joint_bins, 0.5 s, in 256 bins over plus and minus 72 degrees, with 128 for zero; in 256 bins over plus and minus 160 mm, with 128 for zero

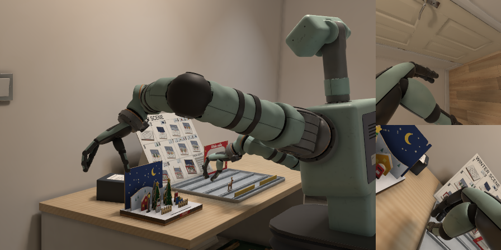R joints 36 45 -29 120 44 -94 79, 543 -204 88, 27 -1 -96, 96 0 27, 11, tips 13 30 104, 18 52 105, 4 54 105. L joints 101 90 -88 113 106 -122 120, 478 431 232, -23 29 -93, -73 -68 -3, 81, tips 13 10 103, 18 -89 104, 3 -90 105. Torso joints 215. Base. Camera -348 1404 508, 52 -84 -13, -85 -53 4

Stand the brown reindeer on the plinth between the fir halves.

119 155 147 117 167 142 103 41 128 127 128 128 129 128 128 127 128 128 128 128 128 128 128 128 255 128 128 128 128 128 128 128 128 128 128 128 128 128
